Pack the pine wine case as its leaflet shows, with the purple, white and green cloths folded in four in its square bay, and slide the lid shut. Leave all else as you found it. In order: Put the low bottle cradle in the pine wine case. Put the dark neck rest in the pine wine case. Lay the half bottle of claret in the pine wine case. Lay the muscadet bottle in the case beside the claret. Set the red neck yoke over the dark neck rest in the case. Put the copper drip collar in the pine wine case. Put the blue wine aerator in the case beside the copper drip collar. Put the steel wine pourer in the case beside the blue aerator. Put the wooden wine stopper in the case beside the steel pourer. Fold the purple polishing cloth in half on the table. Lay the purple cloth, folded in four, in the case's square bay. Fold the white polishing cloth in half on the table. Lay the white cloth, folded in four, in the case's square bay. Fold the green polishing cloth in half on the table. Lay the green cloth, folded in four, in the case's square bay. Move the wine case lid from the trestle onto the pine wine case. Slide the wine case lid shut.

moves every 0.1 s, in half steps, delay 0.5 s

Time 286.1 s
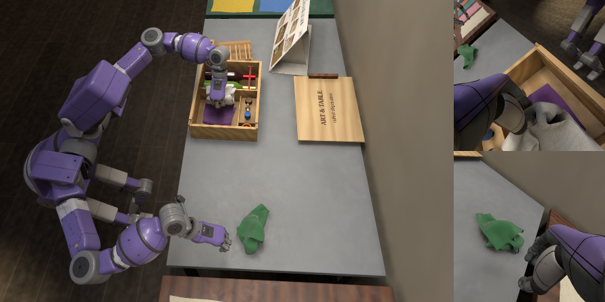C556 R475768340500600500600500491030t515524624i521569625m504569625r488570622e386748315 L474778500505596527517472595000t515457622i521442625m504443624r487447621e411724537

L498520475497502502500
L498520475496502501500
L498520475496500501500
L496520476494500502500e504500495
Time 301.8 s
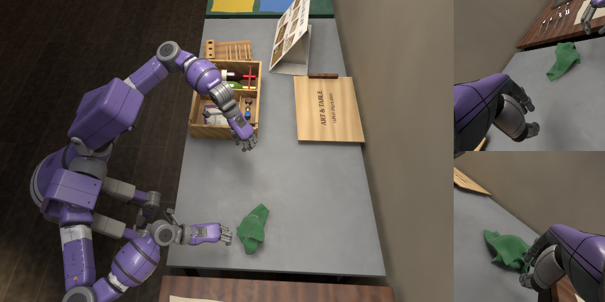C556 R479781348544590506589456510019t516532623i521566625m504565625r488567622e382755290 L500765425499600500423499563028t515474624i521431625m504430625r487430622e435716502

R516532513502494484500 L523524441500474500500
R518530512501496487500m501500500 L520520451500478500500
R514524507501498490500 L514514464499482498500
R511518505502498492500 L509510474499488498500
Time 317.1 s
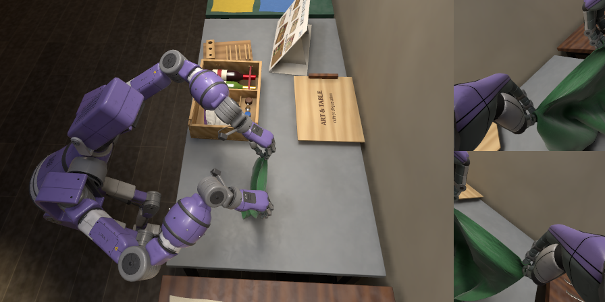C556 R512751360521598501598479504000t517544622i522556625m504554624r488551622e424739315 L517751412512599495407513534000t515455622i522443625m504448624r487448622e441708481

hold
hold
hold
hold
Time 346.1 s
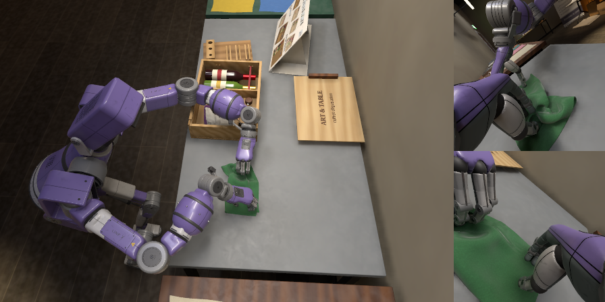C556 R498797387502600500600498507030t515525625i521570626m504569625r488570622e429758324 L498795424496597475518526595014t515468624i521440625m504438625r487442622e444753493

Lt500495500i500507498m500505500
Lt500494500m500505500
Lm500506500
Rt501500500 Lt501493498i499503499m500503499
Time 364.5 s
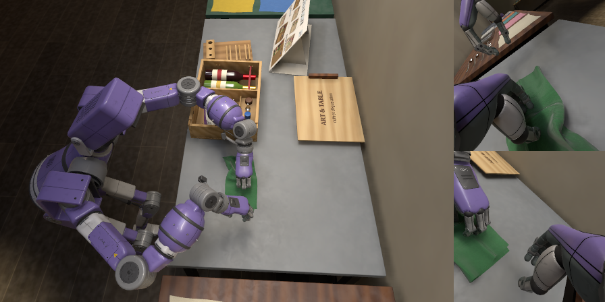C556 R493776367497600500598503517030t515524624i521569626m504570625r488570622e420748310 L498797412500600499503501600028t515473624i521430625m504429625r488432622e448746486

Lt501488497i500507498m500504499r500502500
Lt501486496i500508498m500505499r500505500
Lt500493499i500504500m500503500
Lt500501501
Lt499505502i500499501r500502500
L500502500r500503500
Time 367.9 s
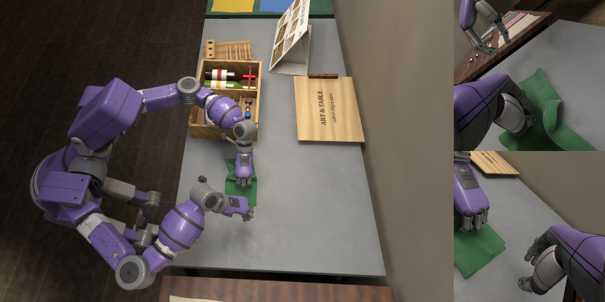C556 R493776367497600500598503517030t515524624i521569626m504570625r488570622e420748310 L497797412500600499503501600000t516455621i521442625m505444624r488446622e448746486

L500468500503500501500
L500476500
L500482500
L500490500
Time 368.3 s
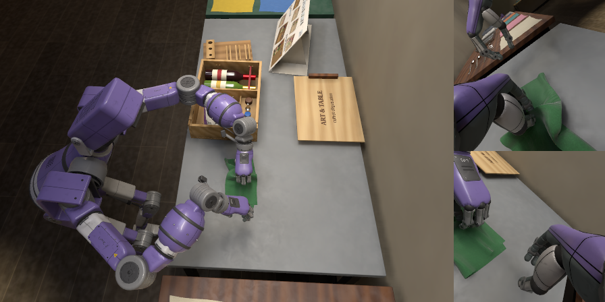C556 R493776367497600500598503517030t515524624i521569626m504570625r488570622e420748310 L497791412500600499503501600000t516455621i521442625m505444624r488446622e448743487

hold
hold
L499500498
hold
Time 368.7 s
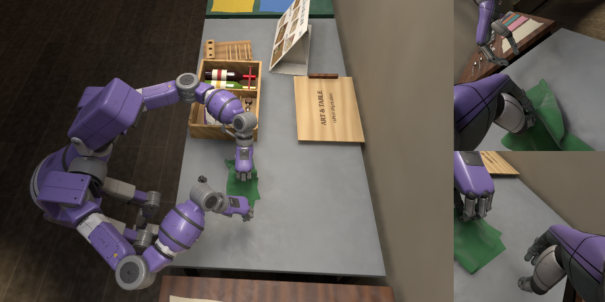C556 R493776367497600500598503517030t515524624i521569626m504570625r488570622e420748310 L497785412500600500503500600000t516455621i521442625m505444624r488446622e448740486

L500502500
L500508500e500496500
L500514500
L500518500
L501526502
L501532502
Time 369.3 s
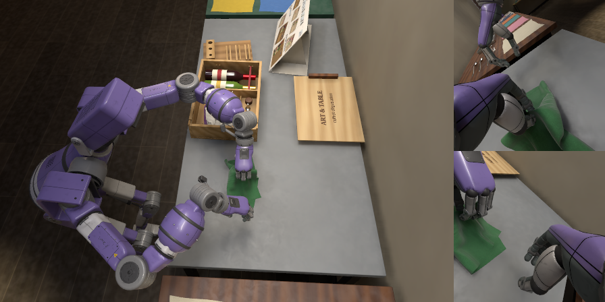C556 R493776367497600500598503517030t515524624i521569626m504570625r488570622e420748310 L497785412500600500503500600000t516455621i521442625m505444624r488446622e448740486

L500532500
L500526500
L500520500
L500516500
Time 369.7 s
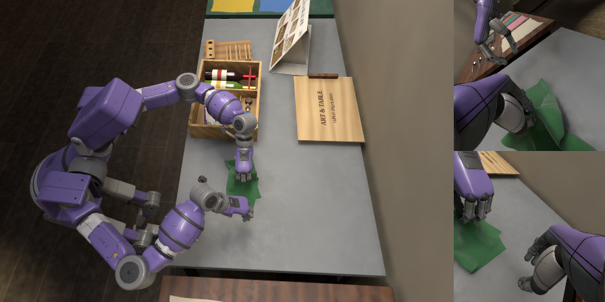C556 R493776367497600500598503517030t515524624i521569626m504570625r488570622e420748310 L497790412500600500503500600000t516455621i521442625m505444624r488446622e448741486

L500510500
hold
hold
hold
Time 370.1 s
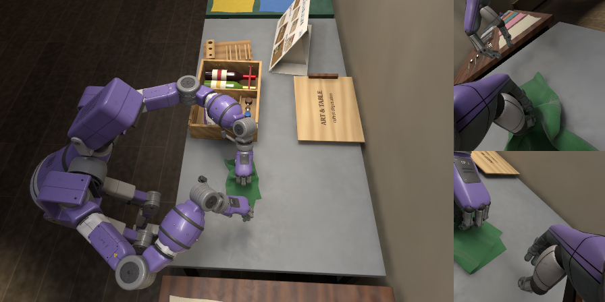C556 R493776367497600500598503517030t515524624i521569626m504570625r488570622e420748310 L497795412500600500503500600000t516455621i521442625m505444624r488446622e448745486

Lt501490496i499509497r500499500
Lt500499500i500504499m500498501r500496500
Lt499510502i500498500m499495501r500492500
Lt499513503i500496501m499493502r500492500
Lt499514503i500495501
Lt500508502
Lt500506500i500495500m500496500r500496500
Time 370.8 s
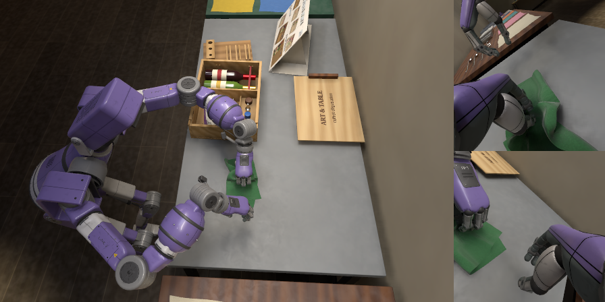C556 R493776367497600500598503517030t515524624i521569626m504570625r488570622e420748310 L497796412500600500503500600000t516455621i521442625m505444624r488445621e448745486

Lt500508500i500492500m500492500r500492500
hold
hold
hold
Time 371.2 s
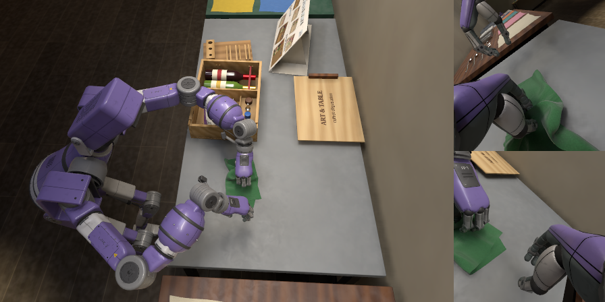C556 R493776367497600500598503517030t515524624i521569626m504570625r488570622e420748310 L497796412500600500503500600015t515468624i521438626m504438626r488438621e448745486

hold
Lt501504500i500496500m500496500r500496500
Lt501508500i500492500m500492500r500492500
hold
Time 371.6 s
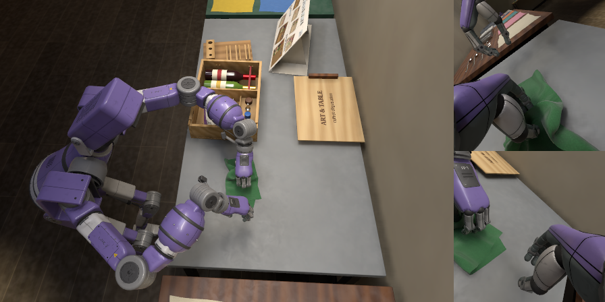C556 R493776367497600500598503517030t515524624i521569626m504570625r488570622e420748310 L497796412500600500503500600031t515476624i521430626m504430626r488430622e448745486

Lt500505500r500495500
hold
hold
L500498500t500504500i500496500m500496500r500496500
L500496500t500506500i500494500m500494500r500494500
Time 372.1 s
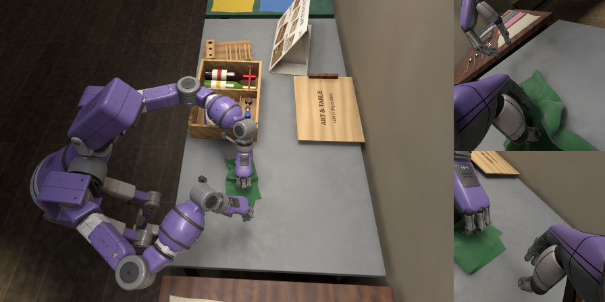C556 R493776367497600500598503517030t515524624i521569626m504570625r488570622e420748310 L497796412500600500503500600045t515483625i521423626m504423626r488423622e448745486

L500488500
L500478500
L500472500
L500470500e500480500
L502474499
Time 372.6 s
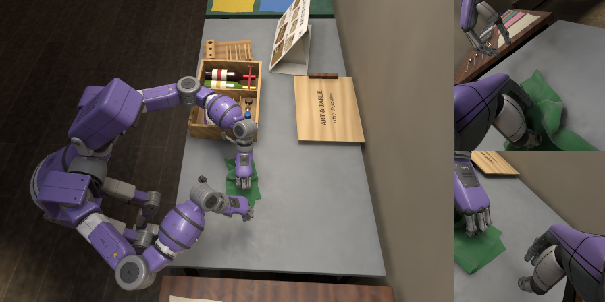C556 R493776367497600500598503517030t515524624i521569626m504570625r488570622e420748310 L497796412500600500503500600052t515486625i521420626m504420626r487419622e448745486

hold
hold
hold
R502502506500498500500t500501500i500499500m500499500r500499500 L499500506t500499500i500501500m500501500r500501500
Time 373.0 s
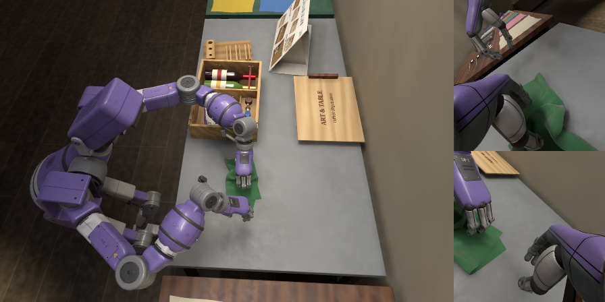C556 R493776367497600500598503517030t515524624i521569626m504570625r488570622e420748310 L497791412500600500503500600059t515490625i521416626m504416626r487415622e448742486

R504506514t500503500i500497500m500497500r500498500 L499498510t500496500i500502500m500503500r500503500
R507510524500496500500t500506499i500496499m500499499 L500498514502502499500i500500499m500501500r500504500
R507512532500496500500t500502500i500497500m500498500r500498500 L501496519t500491499i500503499m500502499r500505500
R509514539500494500500t500502500i500498500r500497500 L502496525t500497500i500504500m500505500r500504500
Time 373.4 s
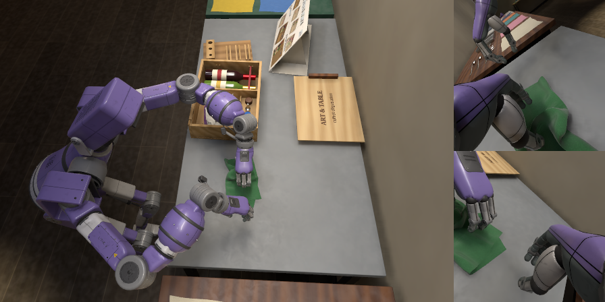C556 R493776367497600499598503517030t515524624i521569626m504570625r488570622e420748310 L498789412500600500503500600060t515490625i521416626m504416626r487415622e448741486

R511516545500494500500t501507499i500496499m500497500r500495500 L503496529503502501500t500496500i500508500m500507500r500505500
R512516550500494500500t500503500i500496500m500496500 L503496529t500497500i500505500m500505500r500505500
R512516550500492500500t500501500i500498500m500499500r500495500e523502531 L503494529503502501500t500494500i500506500m500506500r500507500
R512520547500494500500t500506498i500496499m500498499e523500531 L501496531504502499500t500491500i500504500m500505500
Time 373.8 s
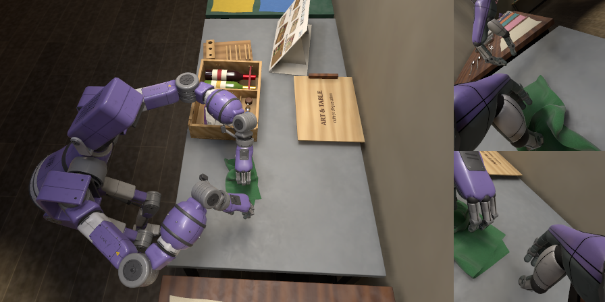C556 R494778372497600499598503519023t515528624i521566625m504568625r488568622e422749313 L497788415500600501504499600053t515486624i521417625m504418625r487419622e447741488

R509522547500494500500t500502500i500497500m500496500r500496500 L501498531t500495500i500507500m500507500r500507500
R507528543i500496500r500497500 L502506528503502501500t500492500i500510500m500511500r500510500
R507532539t499499502i500498501m500496501r500497500 L501512523503502501500t500490500i500511500m500512500r500512500e497498507
R506532530t500501501i500497500m500496500 L502518513t500489500i500511500m500511500r500505500
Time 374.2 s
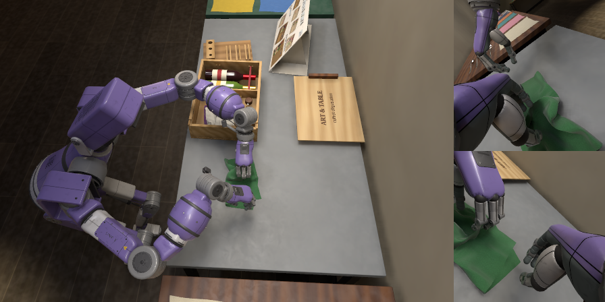C556 R497782384496600499597504525017t515531624i521562625m504565625r488562622e427750320 L498787423500600503506497600039t515480624i521425625m504426625r488427622e446741491

R502528525t500503500i500497500m500495500r500498500 L501518504t500496500i500505500m500506500r500505500
R501522519i500498499m500499499 L498518501t500496500i500505500m500505500r500505500
R502516513t501509497i500495498m500498499 L500512500t500499500i500501500m500501500
R501516504t500501500i500501500m499500500 L500516500t500493498i500504499m501502499
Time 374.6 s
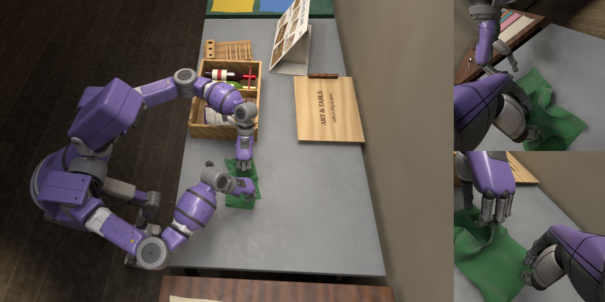C556 R498788393496600499596504527011t515534624i521558625m504560625r488558622e431752326 L498788428500600505507495600017t515469624i521437625m504438626r487438622e445741493

R500520500t500507498i500497500m500497500 L500522500t500498500i500502500m500501500
R500518500t501511496i499494498m500496499 L500522500t500495498i500503499m500502499
R500516500t502517493i499490496m500494498 L500516500t501490497i500506498m500504499r500505500
R500512500t500496501i500501500m500501500 L500512500t502482493i499510496m501506497
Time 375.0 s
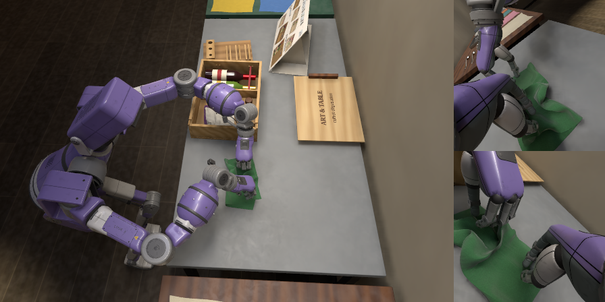C556 R499793396496600499596504527001t516539623i521554624m504557625r488557622e433754329 L498792429500600505507495600007t515465625i521442625m504443626r487443622e445742494

R500510500t500496502m500502501r500494500 L500510500
Rt500494502i500502501m500502501r500498500 Lt501489496m500503499r500502500
Rt501503499i500498499m500499500r500495500 Lt501492497i500507498
Rt501510496i500495498m500497499 Lt501494498i500506498m500501500r500501500
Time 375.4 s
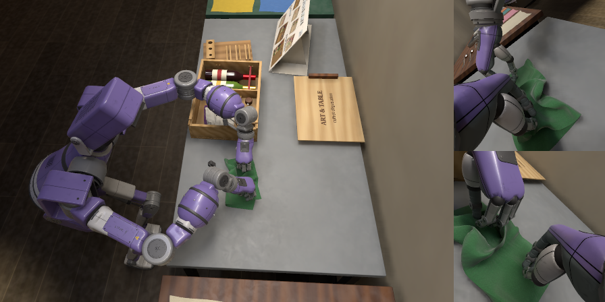C556 R499796396496600499596504527000t515544622i521553624m504553624r488556622e432757329 L498796429500600505507495600000t516459623i521446624m504445625r487445622e445744494

Lt501496499i500505499r500501500
Lt501499500i500503499r500501500
Lt501500500i500502499m500500501r500501500
Rt501506498 Lt500502501i500501500r500501500
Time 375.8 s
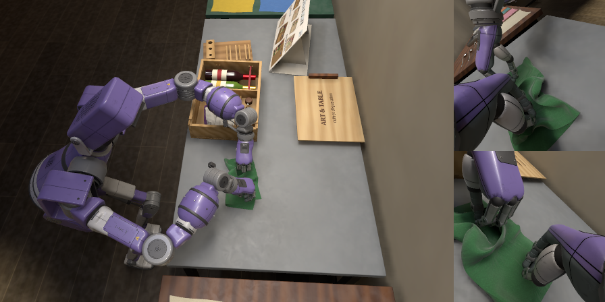C556 R499798396496600499596504527000t515541623i521553624m504554624r488552622e432757329 L498797429500600505507495600000t515455622i520446625m504449624r487449622e445745494

R499502498i499496499 L501502502t500502501m500499501
R498502494t500494503i500503502m500504502r500506500 L501500504t500502501i500501500
R499502491 L501500509r500501500
R498502489t500495502i500504501 L502502513
R497504488i500504501 L502502513t500501500
R497504485 L502500513
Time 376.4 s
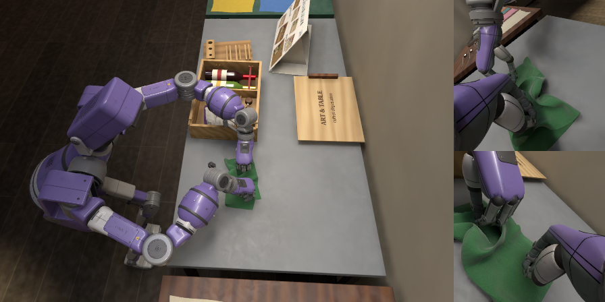C556 R499798396496600499596504527000t515544622i521553624m504552624r488551622e432757329 L498797429500600505507495600000t515458623i521446625m504448625r487450622e445745494

R498504489 L501500509
Rm500501500 Li500499500
hold
R500500500500500500500
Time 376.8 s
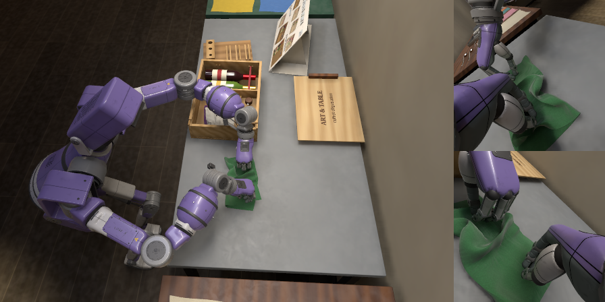C556 R498797394497600499596504527002t515538624i521556625m504555625r488556622e431757328 L499797431501600505507495600000t515459624i521447625m505448625r487451622e444745495

hold
Ri500501500
hold
Ri500500501
Rt500499500
R501502497 L501500502t500501500m499499500r500497500
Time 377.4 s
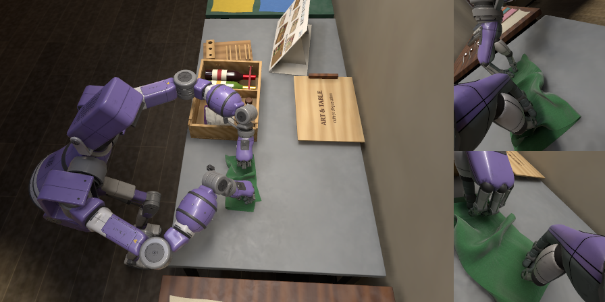C556 R498797393497600499596503527003t515538624i521557626m504556625r488557622e431757327 L499797432500600505507495600000t515460624i521446625m505448625r487451622e444745496

R499502496i500501500r500501500 L501500504t500503501i500498501m499496501r500493500
R498502494 L500500507r500492500
R497502492t500499500i500502499m500501500r500501500 L501502509t500504500i500497500m500496500r500493500
R499502491i500502499 L502502511t500504500i500497500
R499502491t500498500i500503499m500502500r500502500 L501502512t501505500i500496500m500497500r500497500
R498502489 L502502513
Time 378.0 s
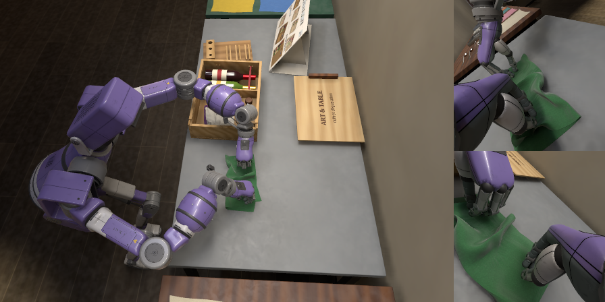C556 R498797393497600499596503527004t515537624i521556626m504556625r488557622e430757326 L499797433500600505507495600000t515460624i521446625m504447625r487450622e444745496

R496502491t500498500i501504500m500503500r500502500 L502502513t500502500i500497500m500498500r500498500
R496502491 L501502512
R498504489t500498500m500503500r500501500 L501504512m500498500
R499504491i500501500 L502504511
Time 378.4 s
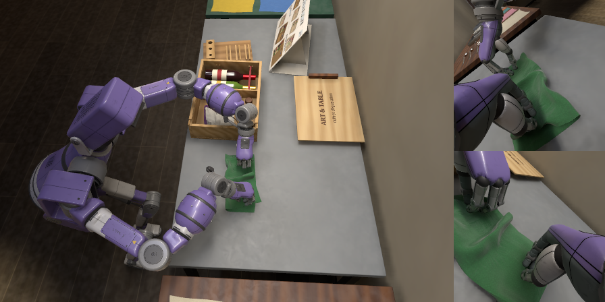C556 R497797391497600499596503527006t515537624i521558625m504557625r488558622e429758325 L499797434501600505507495600006t515464624i521442625m504443625r487442622e443745497

R497502492m500502500r500501500 L501504509r500499500
R498504494m500502501 L502504506
R499504496i499503501m500502501 L502504506i501502500
Rt501505499i499499500m500499500r500497500
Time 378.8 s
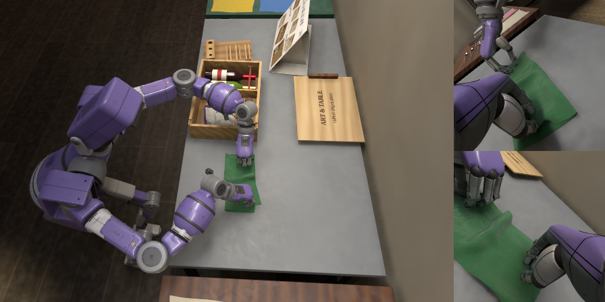C556 R497797389497600499596503527011t515535624i522561625m504560625r488560622e428758323 L499797437501600505507495600012t515466624i521438625m504440625r487440622e443746498

Rt501511497i499496499m500498499 Li500503500
Rt502514496i499493498m500496499
Rt501509497 Li500503499
Rt500503499i500498499r500499500 Li500503499
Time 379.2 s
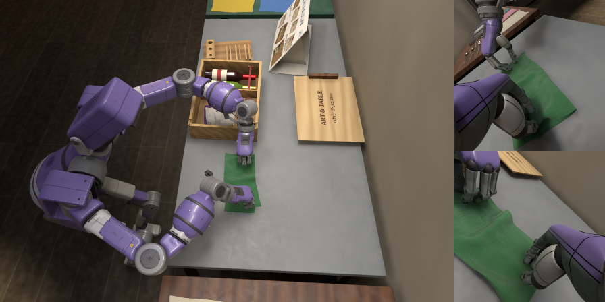C556 R496797388497600500596503527012t515534624i522562625m504561625r488561622e428758322 L499797438500600505507495600013t515466624i521437626m504439625r487439622e442746498

Rt499488504i501503502m500503502r500503500
Rt499488503i501504502
Rm499504502
Ri500504502
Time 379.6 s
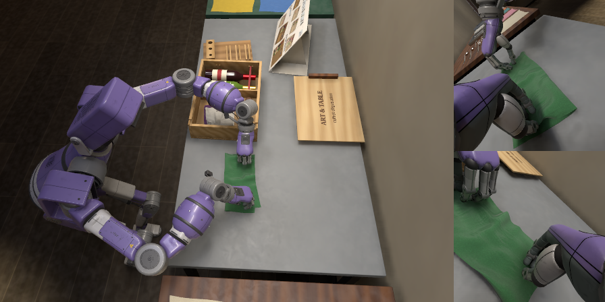C556 R496798388497600499596503527000t516546621i520558624m504558624r488558622e428758322 L499797439500600505507495600012t515466624i521439626m504439625r487439622e442746498

Rm499504501
Ri500504501 Li499500500m501500500
Rm500503501
Ri501504501
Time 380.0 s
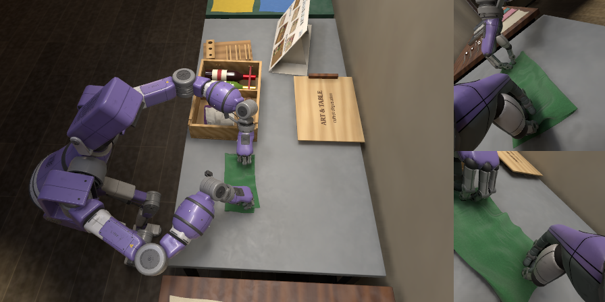C556 R496797388497600499596503527008t515535624i521559625m504559625r488560622e428758322 L499797439501600505507495600011t515466624i521441625m504439625r487439622e442746498

hold
R502500499m500501501 L500498500
R501492502 L500492500i500499500m500501500
R501482502 L502480499
R501468502i500500499m500499499 L502466499m499500500
R500464500i499498499m500498499 L500464500
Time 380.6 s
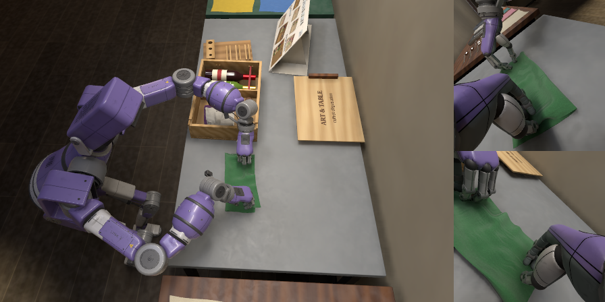C556 R496797388497600499596503527012t515534624i521560626m504561625r488561622e428758322 L499797439500600505507495600011t515466624i521441625m505440625r487439622e442746499

R500470500 L500472500
R500482500 L500482500
Ri500499500
hold
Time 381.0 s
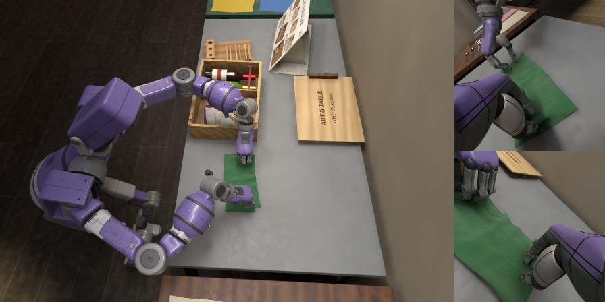C556 R496795388496600499596504527014t515534624i522563627m504562626r488561622e428756322 L499794439500600505507495600011t515466624i520440625m505440625r487439622e442744499

hold
R499496496t500499500m500501500r500501500 L499500496t500502500i501498500m500498500r500498500
R498492487t500497500i500502500m500502500r500503500 L499500488t500504500i501496500m500496500r500497500
R498490479 L497500481497500499500t500506500i500495500m500495500r500495500e504494495
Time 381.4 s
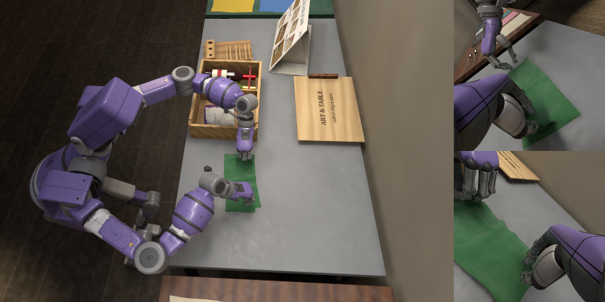C556 R496789388497600499596503527012t515534624i521561626m504560625r488561622e429754323 L499789439500600505507495600012t515466624i520440625m504440625r487439622e442742499

R497488473t500497500i500503500m500502500r500503500 L495502474t500503500i500497500m500497500r500497500
R495484467t500497500i500503500m500503500r500503500e484488477 L495502467497498499500t500507500i500493500m500493500r500493500
R495480460i500503500e483482475 L494502463t500503500i500497500m500497500r500497500
R495480460t500496500i500504500m500504500r500503500 L495502460497498499500t500508500i500493500m500493500r500493500
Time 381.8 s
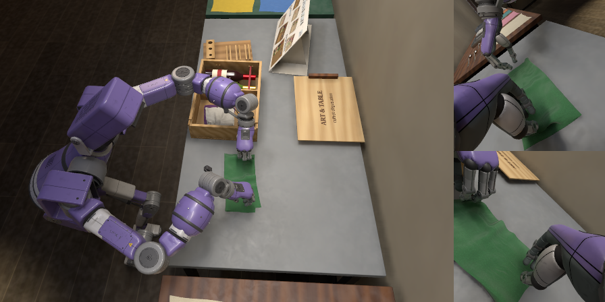C556 R496788386497600499596503527013t515533624i521561626m504561625r488562622e428754322 L499789438500600505507495600015t515468624i521438625m504438625r487437622e443742498

R495480460t500498500i500502500 L494502463496498501500t500503500i500498500m500498500r500498500
R496482464t500497500i500503500m500503500r500503500 L493502461t500508500i500493500m500493500r500493500
R497486471t500498500m500502500 L495502460497498499500t500502500i500497500m500498500r500498500
R498490479t500497500i500503500m500502500r500502500 L495502460497498499500t501507500i500493500m500493500r500493500
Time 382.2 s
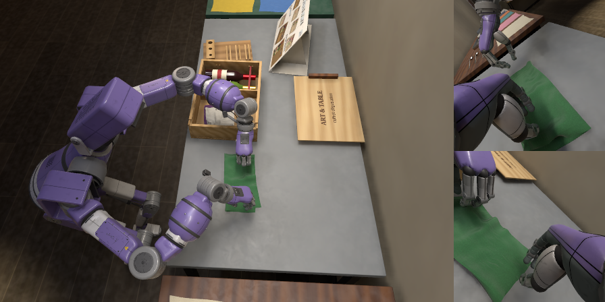C556 R495784378497600499596503527021t515529624i521565626m504565625r488566622e425751317 L498789430501600503506497600028t515474624i521432625m504431625r487431622e444742496

R499492484 L495504460496498501500t501502500i500498500m500498500r500498500
Ri500501500 L494508463t500507500i500493500m500493500r500493500
L495514467497498499500t500502500i500498500m500498500r500498500
R500500500 L496520479t500507500i500493500m500493500r500493500
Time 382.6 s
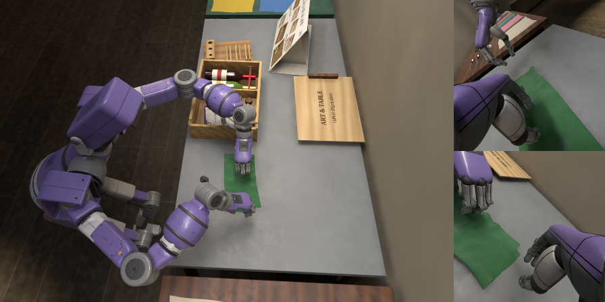C556 R494781371497600499596503527027t515526624i521568626m504568625r487569622e421750313 L497789421501600501504499600040t514480624i521426625m504426625r487425622e445743493

L499522491t500511500i500490500m500490500r500489500e501504497
L499520496t500515500i500486500m501486500r500486500
L499514498
L500514500t500506500
